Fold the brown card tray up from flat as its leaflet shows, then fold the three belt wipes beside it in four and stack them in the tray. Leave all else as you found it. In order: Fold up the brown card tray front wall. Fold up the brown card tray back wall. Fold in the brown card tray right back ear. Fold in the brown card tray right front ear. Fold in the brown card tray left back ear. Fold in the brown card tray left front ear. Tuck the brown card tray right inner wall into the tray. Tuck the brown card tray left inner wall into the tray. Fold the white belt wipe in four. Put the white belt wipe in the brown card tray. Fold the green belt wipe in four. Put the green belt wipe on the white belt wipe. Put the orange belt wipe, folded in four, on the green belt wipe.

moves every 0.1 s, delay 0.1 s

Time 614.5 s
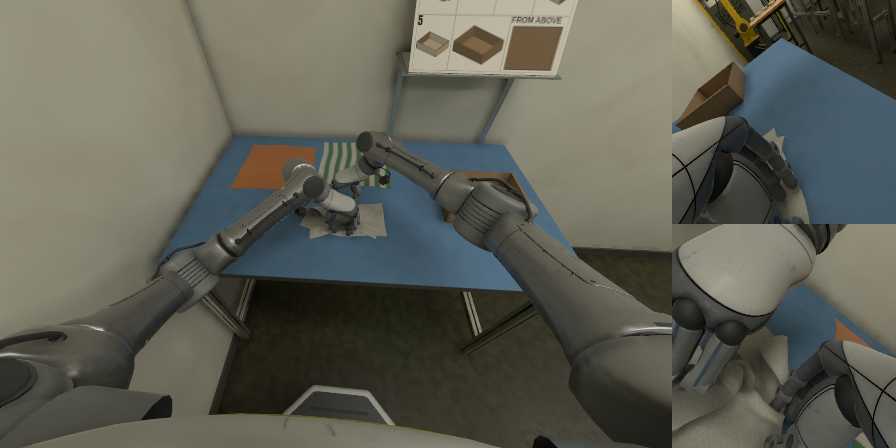C550 R508647398499600499400499504018t515530635i526563637m506565636r489562632e570581324 L506647370503600500400503502022t514477634i525436635m506441635r489441632e422615310 E505550

Rt501508499m500494499r500494499 Li500505500m500505500r500506500
Rt501509499m500495499r500494499 Li500505500m500505500r500505500
Rt501504499m500495500r500494500 L500503499t500499500i500505500m500505500
Rm500495500 Li500505500
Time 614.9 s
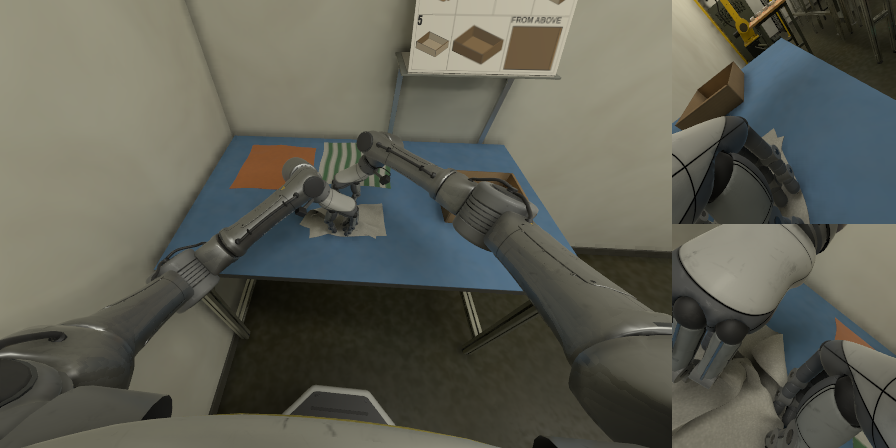C550 R508647398499600499400499504010t516534635i525561636m506559635r489555631e570581324 L506647370503600500400503502017t514477634i525442636m506447636r489448632e422615311 E505550

Rm500495500 Li500505499
Rm500495500 Lt501489499i499504498m500502499
Rt501510498i500496499m500499499r500501500 Lt503474494i497510495m500506496
Rt503525492i498488496m500496497 Lt505461487i496516492m499509494
